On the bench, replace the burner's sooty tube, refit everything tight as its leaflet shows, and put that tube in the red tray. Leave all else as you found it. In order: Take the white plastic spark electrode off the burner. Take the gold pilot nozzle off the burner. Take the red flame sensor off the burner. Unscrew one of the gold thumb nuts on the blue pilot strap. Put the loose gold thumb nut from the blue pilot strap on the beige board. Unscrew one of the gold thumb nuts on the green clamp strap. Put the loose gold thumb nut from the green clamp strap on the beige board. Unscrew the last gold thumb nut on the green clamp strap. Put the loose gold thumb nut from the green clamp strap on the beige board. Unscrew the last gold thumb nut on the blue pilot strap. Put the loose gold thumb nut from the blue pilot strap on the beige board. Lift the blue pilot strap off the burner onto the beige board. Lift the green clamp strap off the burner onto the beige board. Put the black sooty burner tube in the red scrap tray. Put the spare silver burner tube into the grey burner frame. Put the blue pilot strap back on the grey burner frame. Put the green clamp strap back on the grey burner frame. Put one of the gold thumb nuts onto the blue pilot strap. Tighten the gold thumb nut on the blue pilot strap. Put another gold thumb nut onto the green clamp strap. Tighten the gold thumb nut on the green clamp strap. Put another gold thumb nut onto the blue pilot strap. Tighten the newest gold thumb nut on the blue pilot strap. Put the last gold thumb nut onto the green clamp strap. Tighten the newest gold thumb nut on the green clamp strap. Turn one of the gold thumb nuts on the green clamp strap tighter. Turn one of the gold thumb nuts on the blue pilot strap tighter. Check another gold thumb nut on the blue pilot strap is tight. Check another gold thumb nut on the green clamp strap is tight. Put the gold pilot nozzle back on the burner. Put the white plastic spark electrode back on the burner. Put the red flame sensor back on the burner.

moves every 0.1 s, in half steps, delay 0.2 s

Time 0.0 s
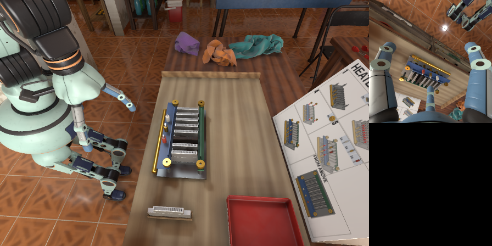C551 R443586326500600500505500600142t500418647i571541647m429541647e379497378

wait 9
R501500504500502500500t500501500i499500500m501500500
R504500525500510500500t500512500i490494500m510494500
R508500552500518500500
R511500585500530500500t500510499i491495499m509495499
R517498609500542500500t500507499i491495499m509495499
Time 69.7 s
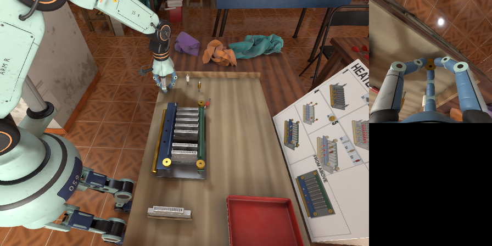C551 R473634411500600500499500600019t500483646i515509646m485509646e426520360

Rt500507497
Rt500506498i494496497m506496497
Rt500502499i498499499m502499499
Rt500499500i501501500m499501500
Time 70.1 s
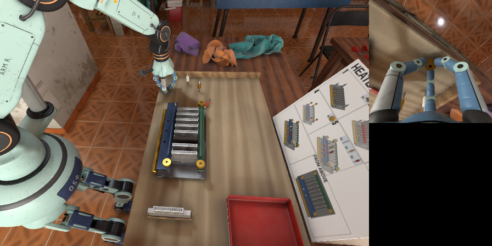C551 R473634411500600500499500600019t500482646i515509646m485509646e426520360

Rt500497500i503502500m498502500
R500496500500502500500i502501500m498501500
R500474500
R502446500500506500500
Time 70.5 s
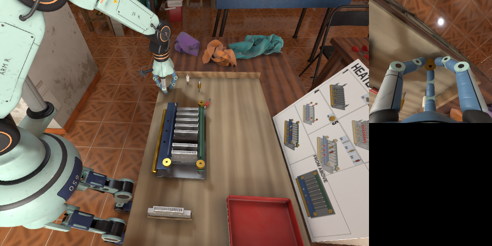C551 R473634411500600500499500600023t500480646i517510646m483510646e426520360

R510422489500532500500t500499500i501501500m499501500
R523410474500564500500m499501500
R548426449500586500500m499501500
R571452427500596502500m499500500
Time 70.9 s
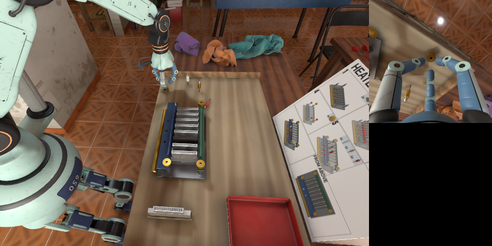C551 R474623410500600500510500600026t500479646i518510646m482511646e423515356

R586476413500604502500
R589494409500608500500i501500500
R589502409500606498500
R586506412498598499500
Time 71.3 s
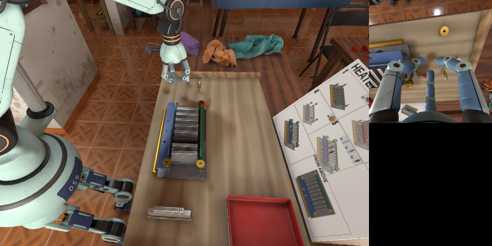C551 R488611396500600500573500569028t500478646i519511646m481511646e425513348

R569514428500578500500
R551526447500558500500
R526532473500530498500
R508534492
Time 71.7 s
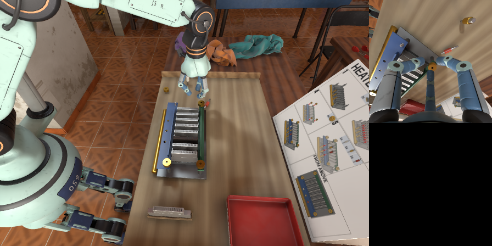C551 R506613377499600501600501503028t500478646i519511646m481511646e434518342

R500522500
hold
hold
hold
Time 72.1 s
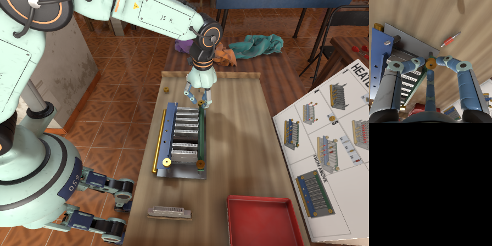C551 R510619374500600500599500490028t500478646i519511646m481511646e437521342

R502500500500498500500t500504500i497498500m504498500
R503502497500496500500
R501502498500496500500t500504500i497498500
R500500500500496500500i496498500m504498500
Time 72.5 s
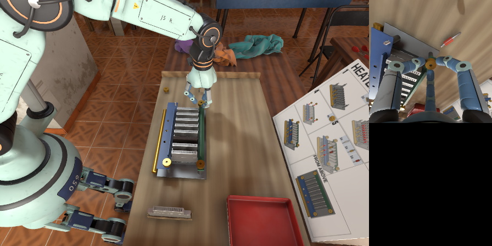C551 R510619374500600500600500491025t500480646i518510646m482510646e437521342

R500500500500494500500t500499500m504498500
R500502500500490500500t500501499i499500499m501499499
R500502500500480500500t500505498i496497497m505497497
R500502500498464500500t500509497i492495496m509495495
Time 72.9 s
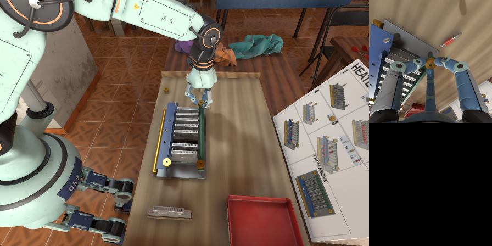C551 R510619374500600500600500495021t500481647i516509647m485509647e437522342

R500500500498436500500i490494495m511495494
R500500502500410500500t500507497i491493495m511496495
R500500500500400500500
R500500500500400500500t500503499i497494498m507501498
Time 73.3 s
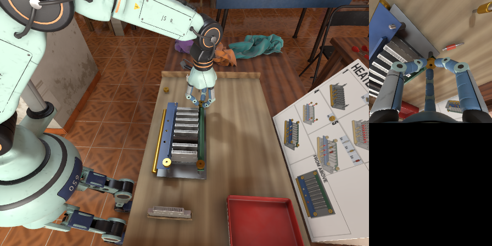C551 R510619374500600500595500533018t500484646i514510646m485506646e437522342

R500500502500400500500
R500502502498398500500
R498502500498398500500
R498502500500400500500
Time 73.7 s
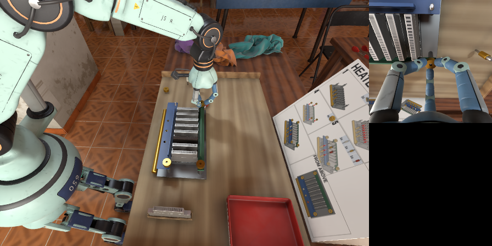C551 R510619374500600500546500589018t500483646i515509646m485507646e437522342

R498502500500398500500
R498502500498398500500
R498502500498400500500
R498502500500398502500t500504498i497495498m508501497
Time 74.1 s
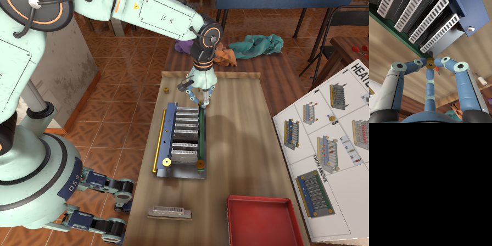C551 R510619374500600500462500593018t500483646i515509646m485507646e437522342

R498502499500398502500
R500502498498406500500
R498502499498442500500
R498502499500478500500
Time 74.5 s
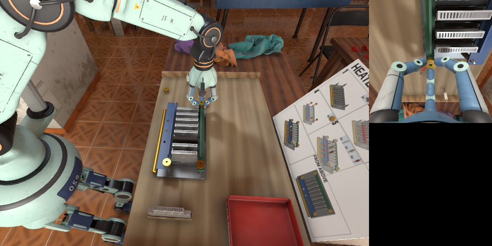C551 R510619374500600500413500550018t500483646i516508646m486508646e437522342

Ri495495498m506499498
hold
Rt500503499i496497498m504500499
R500496498t500501499i499499499m501500499
R500492498500510500500t500499500i501501500m499501500
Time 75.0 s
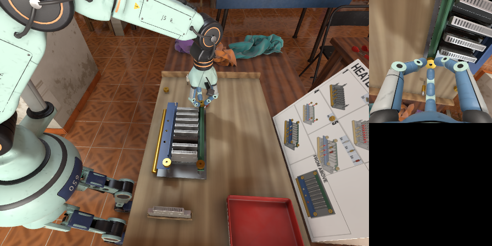C551 R510619374500600500406500533018t500483646i516508646m486508646e437522342

R500490498500548500500t500497500i503502500m498501500
R500492498500588500500i502502501m497502501
R500496500500606500500t500497501i502502501m497501501
R500500500500606500500m497501501
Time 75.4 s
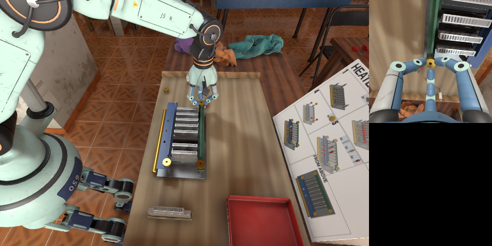C551 R510617374500600500417500556021t500481646i517509646m485509645e437521342

R500500500500608500500
R500500500500610500500t500499500
R500500500502608500500
R500500500502608500500
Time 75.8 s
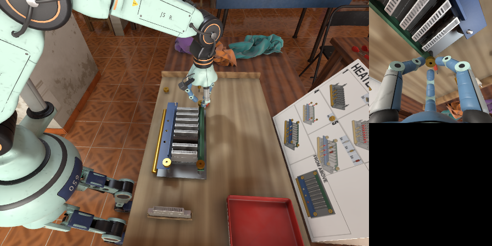C551 R510617374500600500484500599025t500479647i518510646m483510646e437521342

R500500500500610500500m499500500
R500500500500608500500
R500500500500608500500
R500500500502610500500
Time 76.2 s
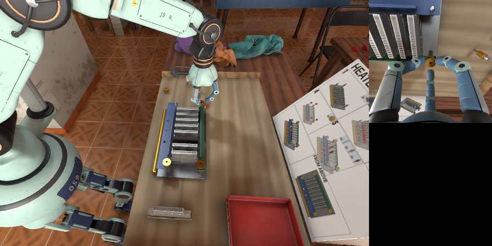C551 R510617374500600500562500579026t500478647i518510647m482510646e437521342

R500504500502608500500
R500508500500600500500
R500510500500564500500
R500508500
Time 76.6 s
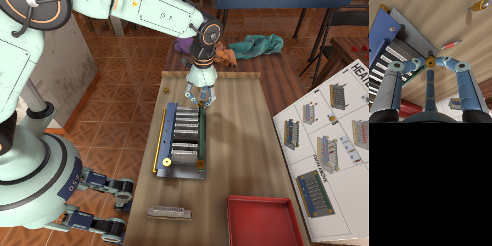C551 R510618374500600500600500500026t500478647i518510647m482510646e437521342

R500506500
R500502500
R500500500500500500500
hold
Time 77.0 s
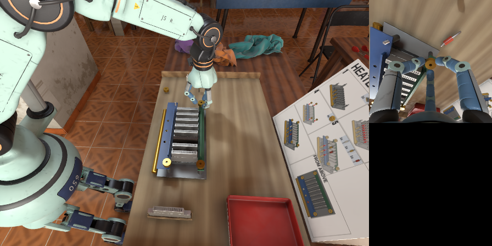C551 R510619374500600500600500490026t500478647i518510647m482510646e437522342

Rt500505500i496498500m504498500
R500500500500496500500
R500500500500494500500t500505500i496498500m504498500
R500500500500494500500t500501499i498499499m501500499
R500502500500490500500t500504498i494496497m505497497
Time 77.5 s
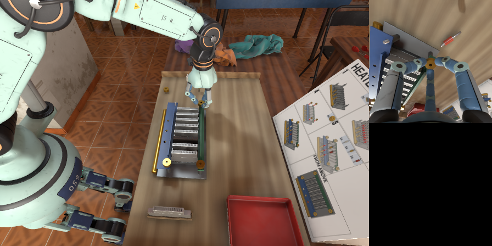C551 R510619374500600500600500492021t500482647i516509647m484509647e437522342

R500502500500478500500t500507497i490494495m510495495
R500502500500462500500t500507497
R500500500500436500500t500506498i493494496m508496497
R500500500500412500500
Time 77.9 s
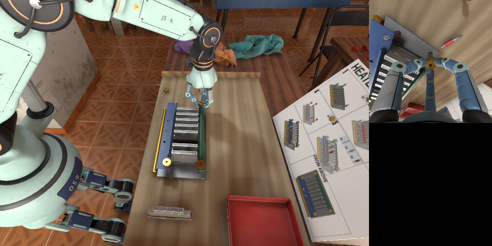C551 R510619374500600500600500505019t500483646i515510647m485508646e437522342

R500500500500400500500t500506497i492493495m509496496
R500502500498398500500t500507496i491493495m510495495
R500502500498398500500t500508496i490492495m511495495
R500500500500400500500
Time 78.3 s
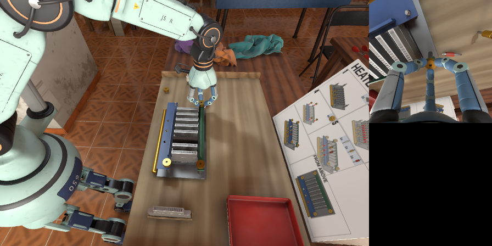C551 R510619374500600500569500572018t500483646i515509646m485508646e437522342

R500500500500398500500
R500500500498398500500
R500502500498398500500
R500502500500400500500
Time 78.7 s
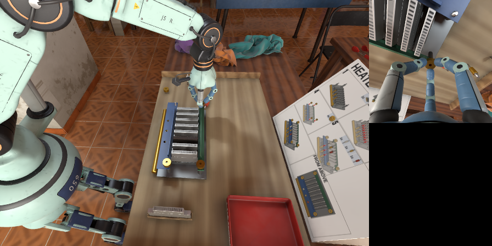C551 R510619374500600500509500600018t500483646i515509646m485508646e437522342

R500500498500400500500
R500500500500400500500
R500502500498400500500
R500502500498406500500
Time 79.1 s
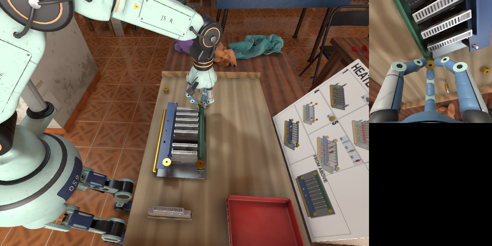C551 R510619374500600500430500572018t500483646i515509646m485508646e437522342

R500502500500440500500
hold
hold
R500502500500500500500i491492494m510495495
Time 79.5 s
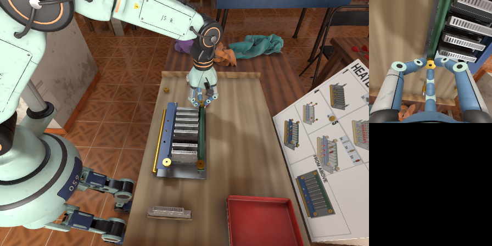C551 R510619374500600500406500534018t500483646i515509646m485508646e437522342

hold
hold
R500496500t500506497i493494496m507496496
R500490500500508500500t500502499i498498499m502499499
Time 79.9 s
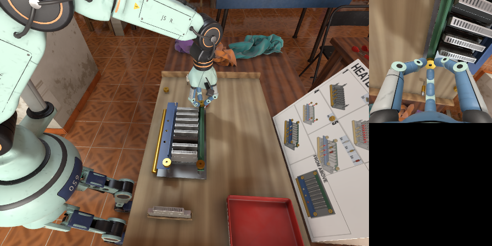C551 R510619374500600500406500533018t500483646i515509646m485508646e437522342

R500490500500546500500t500499500i501501500m499501500
R502492500500588500500t500494502i505504502m495503502
R502496500500606500500m495503501
R500498500500608500500t500496501i504502501m496502501
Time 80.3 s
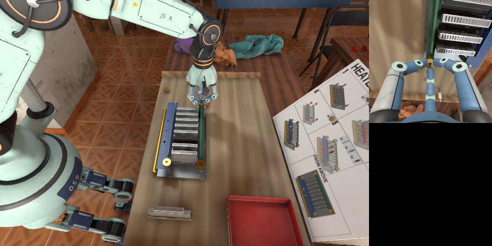C551 R510618374500600500417500555015t500484645i514507645m486508645e437521342

R500500500500610500500i502501500
R500500500500608500500
R500500500502608500500
R500500500502608500500
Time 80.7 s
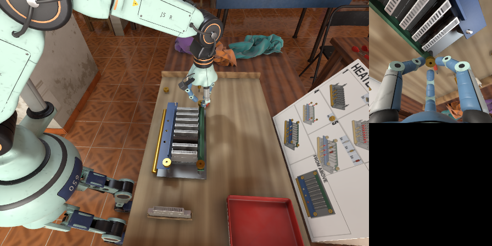C551 R510617374500600500484500599025t500479647i518510646m482510646e437521342

R500500500500610500500
R500502500500608500500
R500500500500608500500
R500500500500608500500
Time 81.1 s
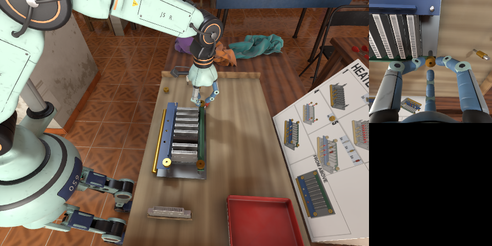C551 R510617374500600500570500572026t500479647i518510646m482510646e437521342

R500504500502608500500
R500508500502602500500
R500508500500564500500
R500508500500522500500
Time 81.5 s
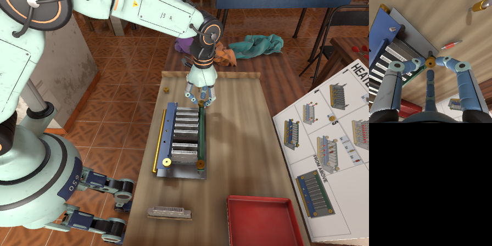C551 R510618374500600500600500508026t500479647i518510646m482510646e437521342

hold
hold
R500500500
hold
R500500500500498500500t500505500i496498500m504498500
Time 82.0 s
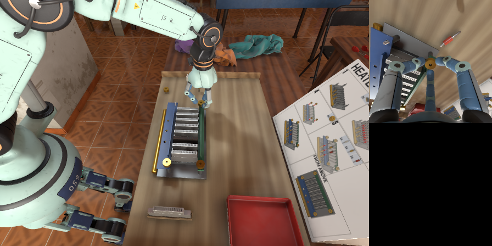C551 R510619374500600500599500489026t500479647i518510646m482510646e437522342

R500502500500496500500
R500502500500494500500t500505500m504498500
R500502500500494500500t500501500i499500500m501500500
R500502500500490500500t500504498i495497498m505497498
R500502500500478500500t500508496i491494495m509495495
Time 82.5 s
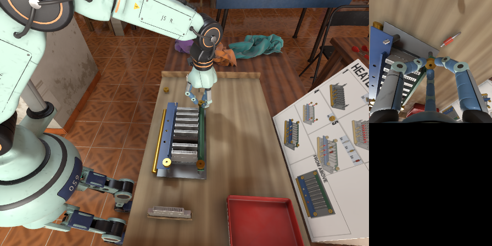C551 R510619374500600500600500493021t500482647i516510647m484509647e437522342

R500502500500462500500t500509496i489493494m512494494
R502502500498436500500t500509496
R502502500498412500500t500507497i492494496m510495495
R500502500500400500500t500508496i491494495m510494495
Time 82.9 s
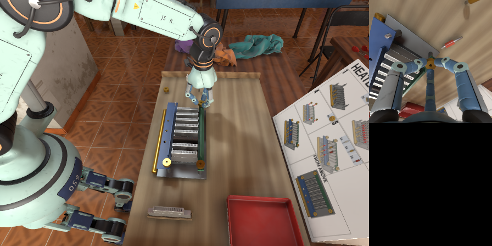C551 R510619374500600500600500509018t500483646i515509646m485509646e437522342

R500502500500400500500
R500502500500400500500
R500502500500398500500
R500500500500398500500
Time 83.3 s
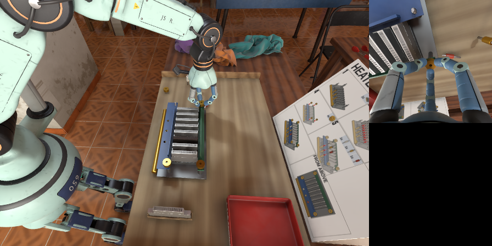C551 R510619374500600500569500572018t500483646i515509646m485508646e437522342

R500500500498398500500
R500502500498400500500
R500502502500400500500
R500502500500398500500m511495495
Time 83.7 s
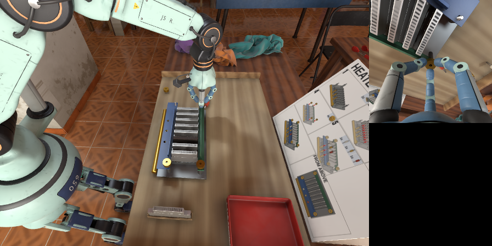C551 R510619374500600500490500599018t500483646i514509646m485508646e437522342

R500502500500400500500
R500502500498400500500
R500502500498408500500
R500502502500442500500
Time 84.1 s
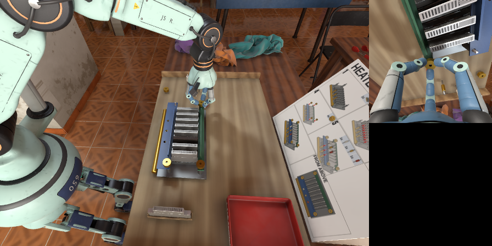C551 R510619374500600500430500571018t500483646i514508646m485508646e437522342

R500502500500480500500
R500502500500496500500
hold
R500500500t500506497i494496497m508496496
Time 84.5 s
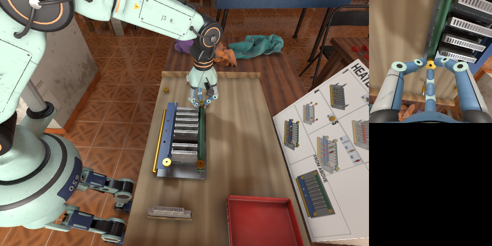C551 R510619374500600500406500534018t500483646i515508646m485508646e437522342

R500496500t500502499i498498499m503499499
R500492500500508500500t500499500i501501500m499501500
R500490500500548500500t500497500i502502500m498501500
R500492500500588500500m497501500
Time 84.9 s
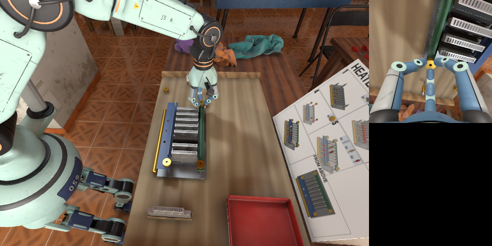C551 R510618374500600500407500536018t500483646i515508645m485509646e437521342

R500496500500606500500m497501500
R500498500502610500500t500498500i502501500m498501500
R500500500502610500500i502501501
R500500500500610500500
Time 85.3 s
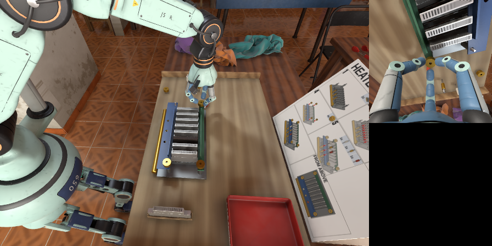C551 R510617374500600500446500584024t500480646i517510646m482510646e437521342

R500502500500610500500
R500500502500612500500m500501500
R500500500500610500500
R500500500502608500500
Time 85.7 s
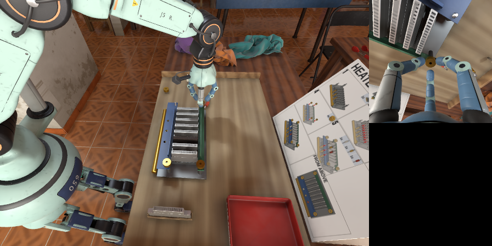C551 R510617374500600500537500593026t500479646i518511647m482510646e437521342

R500500500502610500500
R500500500500610500500
R500500500500610500500
R500500500502610500500
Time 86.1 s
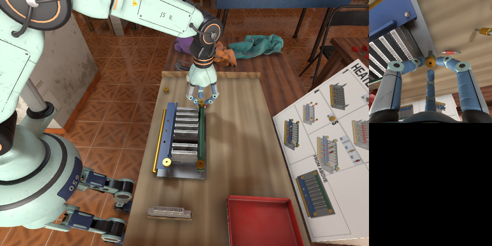C551 R510617374500600500589500545027t500479646i518511647m482511646e437521342

R500500500502610500500
R500500500500610500500
R500500500500610500500
R500500500500610500500
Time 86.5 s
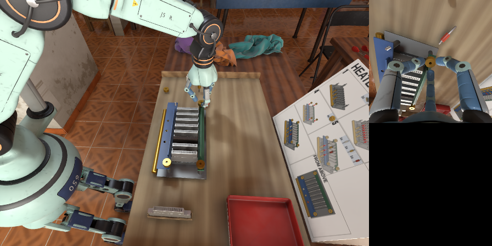C551 R510617374500600500593500464027t500479646i518511647m482511646e437521342

R500500500500610500500
R500500500500610500500
R500500500501608498500
R500500500500608498500
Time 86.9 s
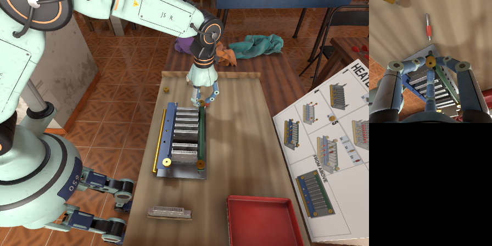C551 R510617374499600500535500406027t500479646i518511647m482511646e437521342

R500504500500610500500
R500508500500602500500
R500508500500564500500
R500506500500522500500
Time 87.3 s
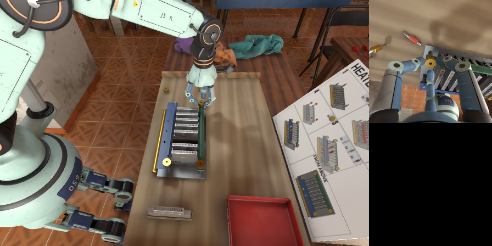C551 R510618374500600500455500410027t500479646i518511647m482511646e437521342

R500504500
hold
hold
R500500500500496500500t500504500i496497500m504498500
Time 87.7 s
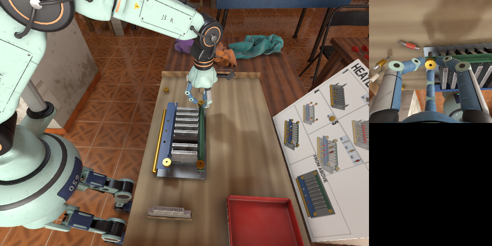C551 R510619374500600500439500420027t500479646i518511647m482511646e437522342

R500502500500494500500
R500502500500494500500i496497500m504498500
R500502500500492500500t500504501i499500500m499500500
R500502500500478500500t500502499i496498498m503498498
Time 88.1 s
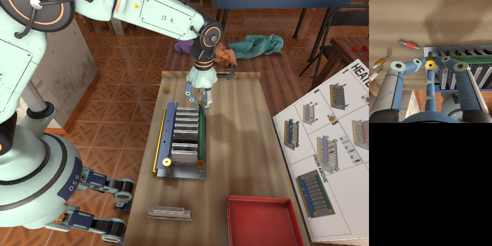C551 R510619374500600500442500418021t500482646i516509647m484510647e437522342

R500502500500460500500t500505497i492495495m508496496
R498502500500432500500t500507495i488492493m512493494
R498500500500406500500m511494495
R498500500500394500500t500507497i490493495
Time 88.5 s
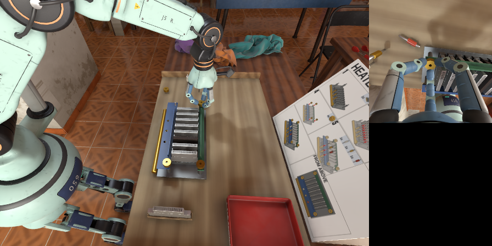C551 R510619374500600500463500407019t500483646i515509646m484509646e437522342

R500500500500390500500m510496495
R500500500500390500500m510496496
R500500500500392500500
R500500500498392500500
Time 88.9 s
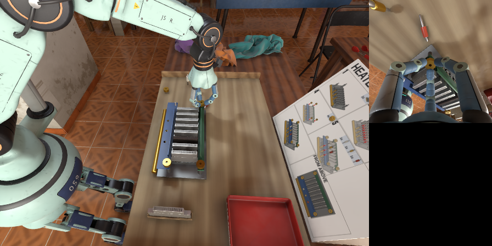C551 R510619374500600500540500408018t500483646i515509646m485508646e437521342

R500500500498392500500
R498500500500390502500
R498500500500392502500
R500502500500392500500
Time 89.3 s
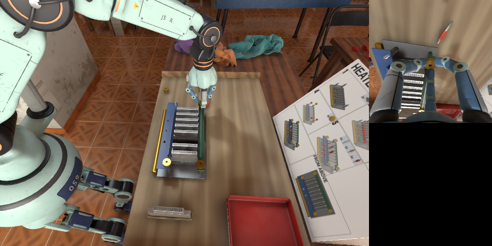C551 R510619374500600500597500477018t500483645i515509646m485509646e437522342

R500502500498392500500
R500500500498392500500
R500502500500390500500
R500502498500392500500
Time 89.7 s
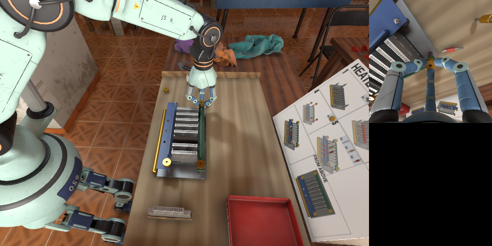C551 R510619374500600500588500547018t500483645i515509646m485509646e437522342

R500500500500392500500i491492495m510495495
R500502500498392500500
R500502500498392500500
R500502500500392500500
